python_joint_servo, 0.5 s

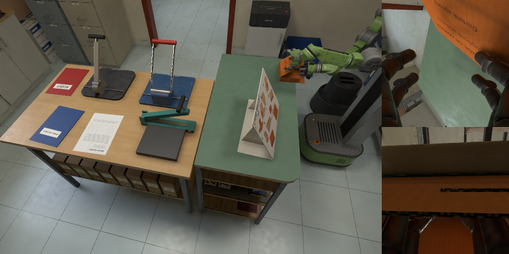R joints -45 -26 39 60 -81 -57 33, 528 -15 35, 99 -6 -12, 7 100 1, 0, tips 18 -5 145, 18 4 145, -18 4 145, -18 -5 145. L joints 1 -14 77 37 72 -99 -37, 586 46 136, 28 -65 -71, -28 65 -71, 77, tips 18 46 147, 18 -47 147, -18 -47 147, -18 47 147. Torso joints 773. Base. Camera 882 1388 1075, 18 -58 -79, -97 -22 -6
right.servo_j([-0.786, -0.448, 0.675, 1.042, -1.412, -0.990, 0.569])
right.gripper.move(0.000)
right.move_thumb(0.018, -0.005, 0.145)
right.move_index(0.018, 0.004, 0.145)
right.move_middle(-0.018, 0.004, 0.145)
right.move_ring(-0.018, -0.005, 0.145)
left.servo_j([0.024, -0.237, 1.343, 0.653, 1.251, -1.730, -0.637])
left.gripper.move(0.077)
left.move_thumb(0.018, 0.046, 0.147)
left.move_index(0.018, -0.047, 0.147)
left.move_middle(-0.018, -0.047, 0.147)
left.move_ring(-0.018, 0.047, 0.147)
torso.move(0.773)
base.move(0.000, 0.000, 0.000)

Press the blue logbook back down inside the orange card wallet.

right.servo_j([-0.785, -0.447, 0.672, 1.039, -1.414, -0.990, 0.571])
right.move_thumb(0.018, 0.022, 0.126)
right.move_index(0.018, -0.036, 0.114)
right.move_middle(-0.018, -0.034, 0.115)
right.move_ring(-0.018, 0.034, 0.115)
left.servo_j([-0.021, -0.185, 1.342, 0.555, 1.212, -1.713, -0.391])
left.gripper.move(0.079)
left.move_thumb(0.019, 0.048, 0.147)
left.move_ring(-0.018, 0.048, 0.147)
